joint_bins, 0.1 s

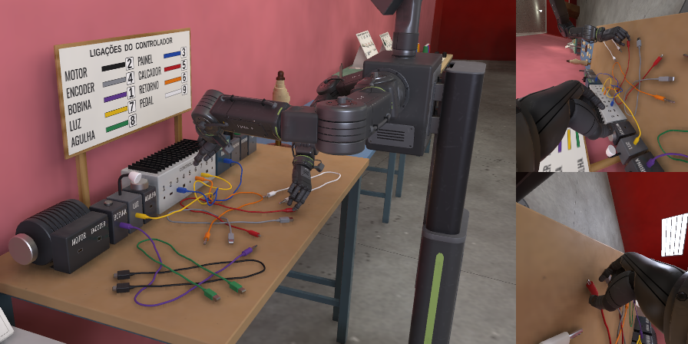R joints 70 33 -113 118 58 -23 -44, 324 44 23, 38 32 -87, -62 78 2, 17, tips 13 18 105, 13 61 106, 5 36 62, -8 33 55, -18 33 50. L joints 78 94 -80 109 130 -55 -106, 451 369 241, 57 -5 -82, 9 100 0, 17, tips 13 -18 104, 13 -60 105, 6 -36 62, -8 -34 56, -18 -33 50. Torso joints 780. Base. Camera -153 1487 652, 36 -87 -33, -92 -39 2

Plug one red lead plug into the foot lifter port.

128 128 128 127 128 129 128 55 128 128 128 128 128 128 128 128 128 128 128 128 128 128 128 128 128 128 128 128 128 128 54 128 128 128 128 128 128 128 128 128 128 128 128 128 128 128 128 128 128 128
